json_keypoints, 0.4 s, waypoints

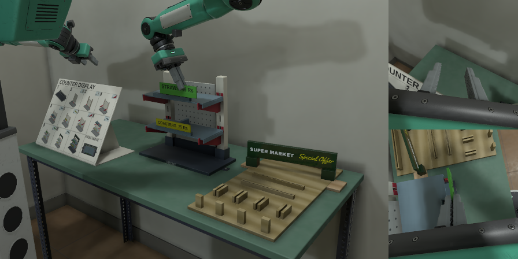R 307 -418 285, -17 -47 -87, -92 39 -3, 2. L 495 37 335, 86 1 -51, 0 -100 -1, 42. Base. Camera -771 -791 478, 91 28 -29, 29 -96 -2
{"right": {"points": [326.6, -361.1, 389.1, 316.9, -422.1, 285.5, 296.2, -413.4, 284.8]}, "left": {"points": [391.3, 36.3, 395.7, 494.9, 6.0, 334.7, 494.7, 68.5, 335.3]}, "base": [0.0, 0.0, 0.000]}

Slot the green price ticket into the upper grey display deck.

{"right": {"points": [368.8, -323.1, 393.3, 359.3, -383.9, 289.7, 340.6, -376.3, 288.9]}, "base": [0.0, -0.1, 0.000]}
